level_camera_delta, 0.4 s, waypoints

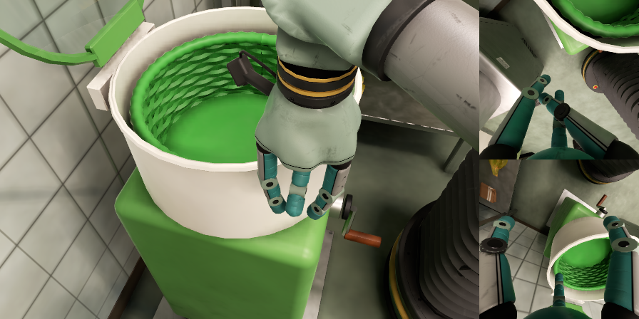R 165 287 697, 0 100 0, -32 0 -95, 142, tips 0 -82 147, 71 41 147, -71 41 147. L 50 345 234, 0 100 0, 31 0 95, 34, tips 0 -29 134, 18 -15 156, -20 -11 156. Camera 1245, -4 78 63, 100 5 0

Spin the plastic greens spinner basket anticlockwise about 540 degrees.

R500500500500500500500 L500500500500500500473t500526512i498506453m504501453
